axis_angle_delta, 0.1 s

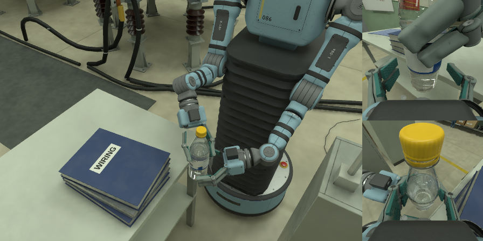R 540 -39 127, 55 60 -58, 74 -68 0, 62. L 541 -45 59, 56 -80 -21, -82 -57 0, 108. Camera 1038 209 804, -61 -39 -69, -54 84 0

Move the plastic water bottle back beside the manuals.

right position: -0.5 -2.1 0.8; rotation: 0.00 0.01 -1.00 2.5; gripper: 5.0
left position: 0.0 0.0 0.0; rotation: 0.30 0.21 0.93 0.2; gripper: 12.0
